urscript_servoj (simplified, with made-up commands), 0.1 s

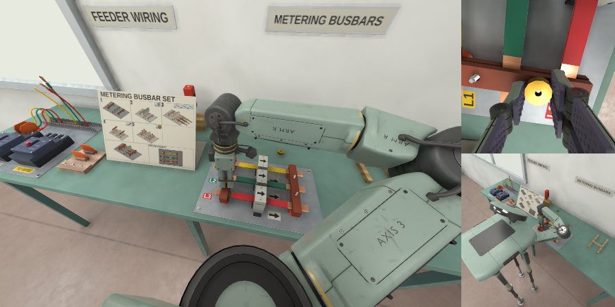R joints 56 112 -73 134 -63 86 160, 531 93 80, 0 0 -100, -99 -17 0, 27. Torso joints 621. Base. Head 12 45. Camera 236 17 503, 69 15 -71, 21 -98 0
servoj([0.9843, 1.9568, -1.2766, 2.3393, -1.0980, 1.5035, 2.7964])
rq_move(198)
set_torso([0.621])
set_base([0.000, 0.000, 0.0000])
set_head([0.2091, 0.7842])

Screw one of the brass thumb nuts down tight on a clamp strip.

servoj([0.9841, 1.9567, -1.2767, 2.3390, -1.0979, 1.5042, 2.7947])
rq_move(170)
